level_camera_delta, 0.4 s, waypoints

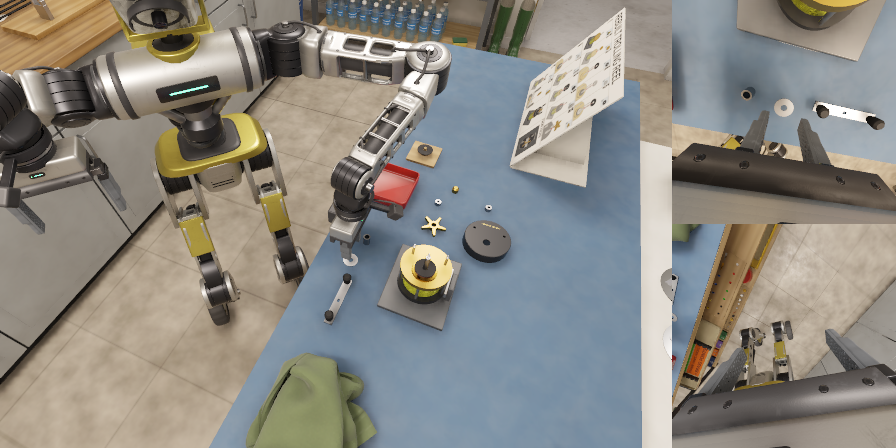R -408 484 397, 0 100 0, -93 0 -36, 110. L 18 732 500, 0 100 0, -41 0 -91, 41. Base. Camera 793, -2 79 61, 100 2 0

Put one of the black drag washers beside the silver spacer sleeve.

R500500500 L517414491500500500510 B500500500
